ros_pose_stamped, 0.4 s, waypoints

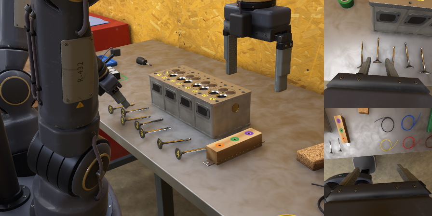R 376 -320 1170, 0 0 -100, 0 -100 0, 110. L 415 319 905, 50 -1 -86, -1 -100 0, 42. Camera -115 -812 1416, 47 78 -40, 84 -54 -7
right_pose: {position: {x: 0.3764, y: -0.3204, z: 1.1703}, orientation: {x: 1.000, y: 0.000, z: -0.001, w: 0.000}}
right_gripper: {position: 0.1100}
left_pose: {position: {x: 0.4150, y: 0.3190, z: 0.9051}, orientation: {x: 0.965, y: -0.006, z: 0.261, w: 0.003}}
left_gripper: {position: 0.0419}

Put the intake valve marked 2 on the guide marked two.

right_pose: {position: {x: 0.3764, y: -0.3206, z: 1.1702}, orientation: {x: 1.000, y: 0.000, z: -0.001, w: 0.000}}
left_pose: {position: {x: 0.4135, y: 0.3201, z: 0.8682}, orientation: {x: 0.966, y: 0.001, z: 0.260, w: 0.001}}
